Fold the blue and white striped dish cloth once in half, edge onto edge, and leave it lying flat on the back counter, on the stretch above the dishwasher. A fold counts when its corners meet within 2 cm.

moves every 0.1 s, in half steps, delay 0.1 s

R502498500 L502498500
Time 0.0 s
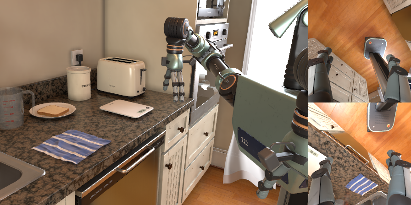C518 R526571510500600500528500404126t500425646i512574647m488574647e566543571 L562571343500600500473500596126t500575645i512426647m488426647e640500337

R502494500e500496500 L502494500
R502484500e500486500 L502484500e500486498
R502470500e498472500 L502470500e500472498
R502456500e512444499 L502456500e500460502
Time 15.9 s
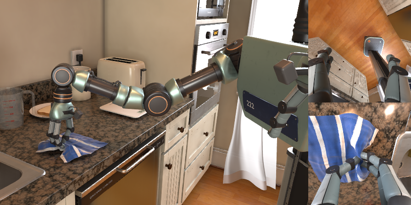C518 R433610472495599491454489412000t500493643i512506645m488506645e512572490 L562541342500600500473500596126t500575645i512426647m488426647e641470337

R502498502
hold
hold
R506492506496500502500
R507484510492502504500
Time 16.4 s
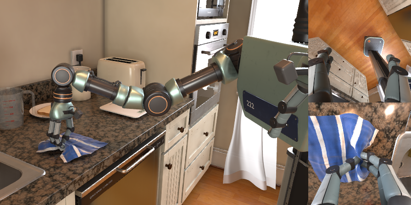C518 R433609473495599490455488412000t500493643i512506645m488506645e512572491 L562541342500600500473500596126t500575645i512426647m488426647e641470337

R513478521486502507500
R517474527477502511500
R519480529473502515500
R515486525471502517500
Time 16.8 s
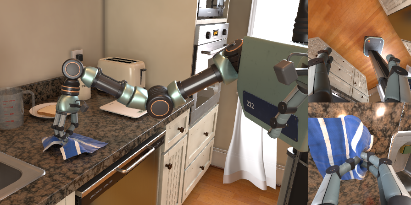C518 R435605477487596476454472415000t500493643i512506645m488506645e516578502 L562541342500600500473500596126t500575645i512426647m488426647e641470337

R513492523469502516500
R513494519469502516500
R513498519469502516500
R515500521469502516500
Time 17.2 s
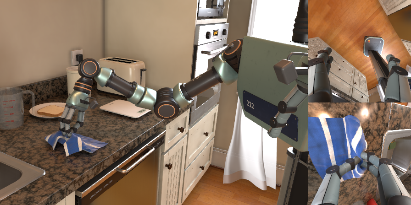C518 R438603481475586456458449425000t500493643i512506645m488506645e525584518 L562541343500600500473500596126t500575645i512426647m488426647e641470337

R515502521469504518500
R515504521469504518500
R519510525469502518500
R521516529471504517500
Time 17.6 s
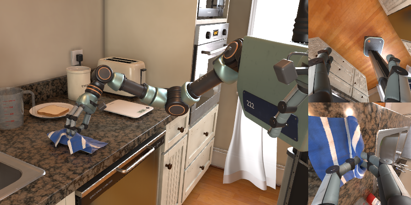C518 R440605485463570439464428440000t500493643i512506645m488506645e537586535 L562541343500600500473500596126t500575645i512426647m488426647e641470337

R522526533479504511500
R520532531
R513528523500502500500
R507518510504502498500
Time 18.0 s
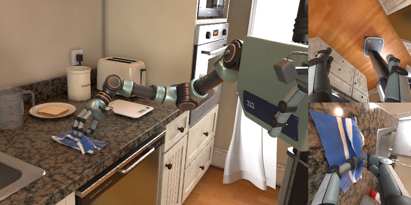C518 R444611492458562434466422448000t500493643i512506645m488506645e546584544 L562541343500600500473500596126t500575645i512426647m488426647e640470337

R504506502504500498500
hold
Rt500501500i500499500m500499500
Rt500495501i500504501m500504501
R502496500t500492502i500507501m500507501
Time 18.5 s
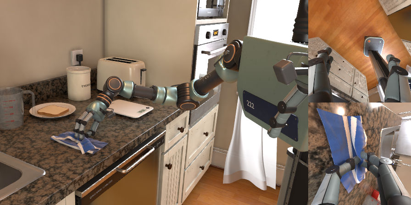C518 R444612492459564435466423446000t500493643i512507645m488507645e546585544 L562541343500600500473500596126t500575645i512426647m488426647e640470337

R502494500t500492502i500507501m500508501
R502494500t500492501i500508501m500508501
R502494500
Rt500494500i500507500m500506500
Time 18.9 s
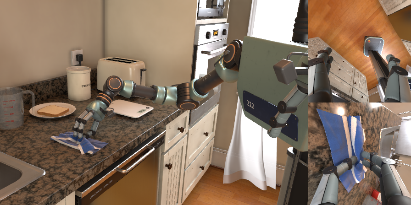C518 R444611492459564435466423446015t500483645i512515647m488515646e546584545 L562541343500600500473500596126t500575645i512426647m488426647e640470337

R502494500
R502494500t500494500i500506500m500506500
R502492498
R500492498t500494500i500506500m500506500
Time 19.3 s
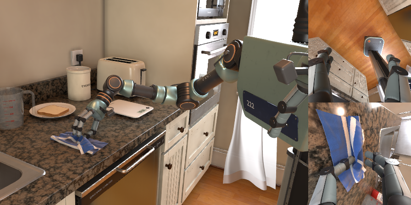C518 R444610492459564435466423446027t500477645i512522647m488521646e546584545 L562541343500600500473500596126t500575645i512426647m488426647e641470337

R500492498
R502494498t500494500i500506500m500506500
R502494498
hold
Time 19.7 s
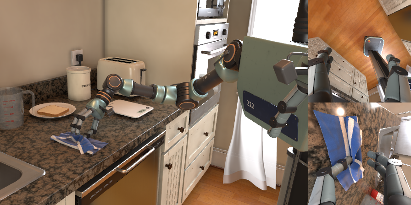C518 R444609492459564435466423446040t500471645i512528647m488527646e545584545 L562541343500600500473500596126t500575645i512426647m488426647e640470337

hold
Rm500501500
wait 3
R502496498
hold
hold
